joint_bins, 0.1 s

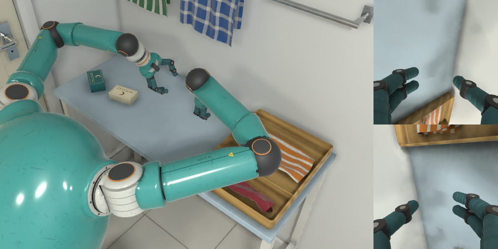R joints 119 72 -69 119 -107 74 75, 579 -113 143, 55 19 -81, -83 0 -56, 53, tips 0 -36 146, 12 34 147, -12 34 146. L joints 118 67 -66 118 -109 76 75, 580 84 143, 55 -22 -81, 82 -2 57, 53, tips 0 36 146, 12 -34 147, -12 -34 147. Torso joints 310. Base. Camera -223 -694 966, 56 48 -68, 66 -75 1

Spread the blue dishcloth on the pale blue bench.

124 131 129 130 119 118 126 133 128 128 128 128 128 128 128 128 128 125 131 128 132 117 122 128 133 128 128 128 128 128 128 128 128 128 128 128 128 128
